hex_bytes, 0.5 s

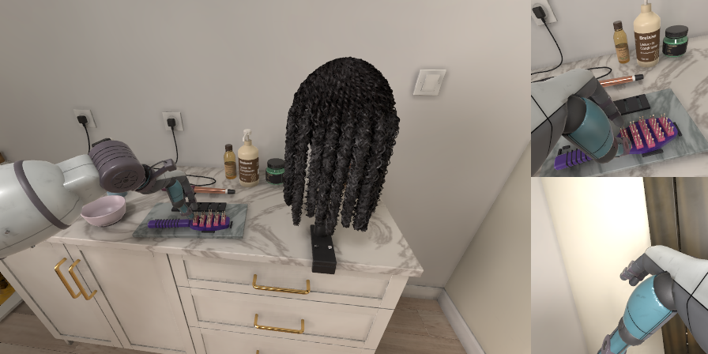R 582 -71 119, 20 58 79, 90 -43 8, 119, tips 21 -14 152, 30 130 154, 6 130 155. L -221 402 544, 34 94 4, 10 1 -100, 10, tips 21 -34 153, 24 -76 155, 9 -54 93. Base. Head 6 29. Camera 483, 0 48 88, 100 0 0

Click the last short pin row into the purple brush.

80080080080080080000080080080080080080080080080084F80F8097EF460812FFF8037A480180182A801800800800800800800800800
